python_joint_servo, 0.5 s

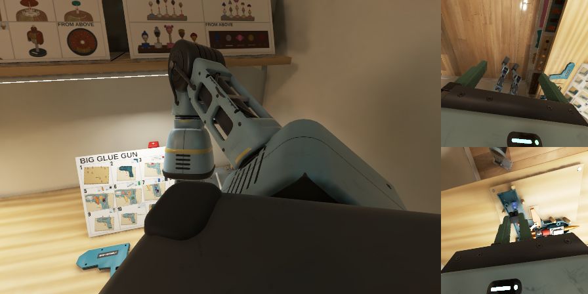R joints -43 143 -4 137 46 -19 -20, 235 -329 86, -5 8 -100, 84 54 0, 18. L joints 110 44 -68 97 -81 115 -100, 456 252 428, 0 -1 -100, 41 -91 1, 110. Torso joints 496. Base. Head -70 34. Camera 73 -83 660, 28 -78 -55, -94 -34 0
right.servo_j([-0.751, 2.499, -0.078, 2.385, 0.796, -0.334, -0.342])
right.gripper.move(0.018)
left.servo_j([1.914, 0.774, -1.191, 1.699, -1.411, 2.011, -1.741])
left.gripper.move(0.110)
torso.move(0.496)
base.move(0.000, 0.000, 0.000)
head.move(-1.226, 0.585)

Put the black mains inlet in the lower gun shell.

right.servo_j([-0.948, 2.308, 0.132, 2.421, 0.753, -0.594, -0.377])
right.gripper.move(0.013)
left.servo_j([1.909, 0.774, -1.193, 1.699, -1.413, 2.008, -1.743])
torso.move(0.497)
